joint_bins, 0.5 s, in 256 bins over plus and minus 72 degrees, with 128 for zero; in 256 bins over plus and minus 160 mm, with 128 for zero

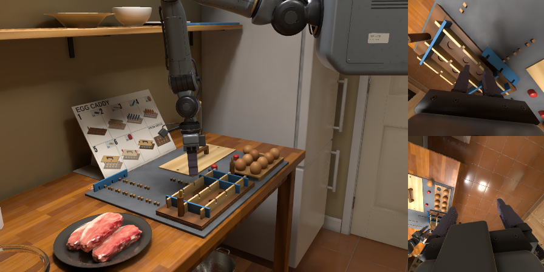R joints 153 4 -134 116 -29 43 -159, 390 -29 443, 0 0 -100, 0 -100 0, 94. L joints 10 110 -92 121 -17 -6 8, 27 521 100, -14 -8 -99, 99 9 -14, 31. Torso joints 773. Base. Camera -1050 417 559, 95 6 -30, 6 -100 -1

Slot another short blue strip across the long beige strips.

128 128 128 128 128 128 128 255 133 120 133 108 112 154 182 92 128 128 128 128
